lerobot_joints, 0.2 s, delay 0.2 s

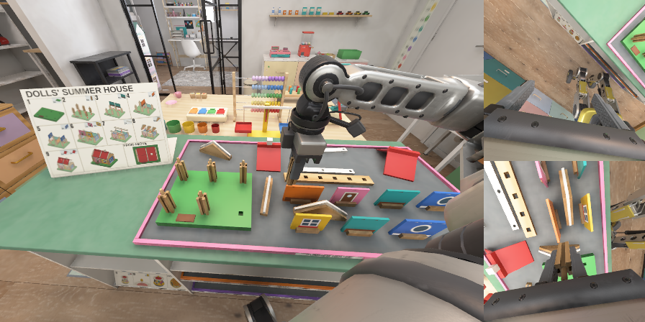R joints 94 74 -83 131 -82 98 -4, 319 -272 158, -1 0 -100, -88 47 0, 21. L joints 21 114 16 126 -48 104 -139, 242 323 318, 0 0 -100, 0 -100 0, 110. Torso joints 364. Base. Head -25 42. Camera 116 -35 444, 67 -32 -67, -42 -91 0
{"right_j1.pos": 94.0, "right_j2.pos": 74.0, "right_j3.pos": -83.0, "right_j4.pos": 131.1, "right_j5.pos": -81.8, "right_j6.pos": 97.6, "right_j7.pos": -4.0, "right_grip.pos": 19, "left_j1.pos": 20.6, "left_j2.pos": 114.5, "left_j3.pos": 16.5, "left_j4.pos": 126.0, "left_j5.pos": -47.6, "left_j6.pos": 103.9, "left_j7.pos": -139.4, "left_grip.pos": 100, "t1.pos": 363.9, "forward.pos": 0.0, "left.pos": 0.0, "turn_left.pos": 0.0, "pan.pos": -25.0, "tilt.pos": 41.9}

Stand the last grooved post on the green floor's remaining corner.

{"right_j1.pos": 89.4, "right_j2.pos": 55.2, "right_j3.pos": -85.2, "right_j4.pos": 129.8, "right_j5.pos": -87.2, "right_j6.pos": 93.7, "right_j7.pos": 12.9, "right_grip.pos": 0, "left_j1.pos": 20.7, "left_j2.pos": 114.4, "left_j3.pos": 16.5, "left_j4.pos": 126.0, "left_j5.pos": -47.6, "left_j6.pos": 103.9, "left_j7.pos": -139.4, "left_grip.pos": 100, "t1.pos": 363.9, "forward.pos": 0.0, "left.pos": 0.0, "turn_left.pos": 0.0, "pan.pos": -25.0, "tilt.pos": 41.9}
